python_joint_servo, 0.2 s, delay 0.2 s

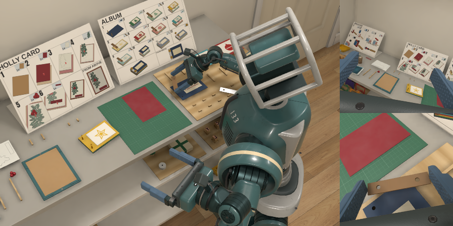R joints -24 34 28 119 -116 61 -29, 402 -387 879, 70 28 -66, 38 -93 1, 94. L joints 8 59 78 138 -76 87 18, 272 359 1327, 93 -35 -7, -35 -94 1, 110. Torso joints 413. Base. Camera 100 991 2287, 15 -64 -75, -97 -24 1
right.servo_j([-0.414, 0.596, 0.488, 2.071, -2.025, 1.068, -0.513])
right.gripper.move(0.094)
left.servo_j([0.137, 1.038, 1.365, 2.412, -1.319, 1.522, 0.306])
left.gripper.move(0.110)
torso.move(0.413)
base.move(0.000, 0.000, 0.000)

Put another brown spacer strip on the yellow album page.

right.servo_j([-0.079, 0.646, 0.155, 1.938, -2.054, 1.117, -0.526])
right.gripper.move(0.084)
left.servo_j([0.137, 1.037, 1.365, 2.412, -1.319, 1.523, 0.305])
